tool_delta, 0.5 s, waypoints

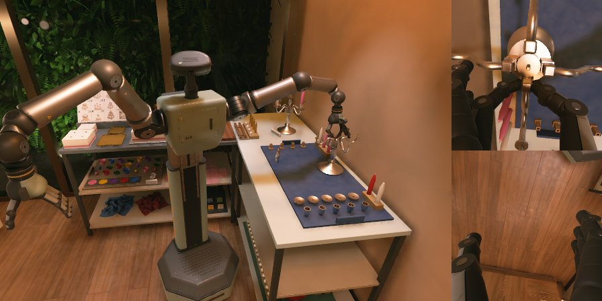R -548 554 599, 0 100 0, 89 0 45, 126, tips 0 -75 145, 23 74 147, 0 74 147, -23 74 147. L 659 686 1441, 8 99 -12, -99 6 -13, 8, tips 0 14 143, 23 -78 145, 0 -12 146, -23 -85 142. Base. Camera 914, 0 48 88, 100 -1 0

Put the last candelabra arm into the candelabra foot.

R500501499500500500500 L500500502499500500502t500501500i500499500m500499501r500500500 B500500500
